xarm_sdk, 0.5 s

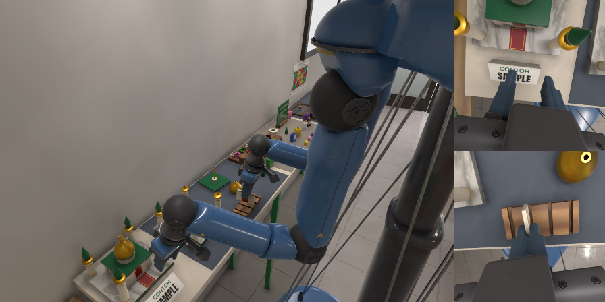R 393 -10 75, 18 3 -98, 12 -99 0, 5. L 407 401 123, 34 -2 -94, -6 -100 0, 37. Base. Camera -12 735 754, 48 -72 -50, -84 -55 -1
right.set_servo_cartesian([393.0, -10.0, 75.5, -179.8, -10.7, 6.8])
right.set_gripper_position(43)
left.set_servo_cartesian([406.6, 400.5, 123.0, -179.7, -20.0, -3.4])
left.set_gripper_position(333)
base.move(0.0, 0.0, 0.0)

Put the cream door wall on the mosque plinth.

right.set_servo_cartesian([400.5, 5.5, 139.9, -179.4, -15.1, 26.6])
right.set_gripper_position(0)
base.move(0.1, 0.0, 0.0)
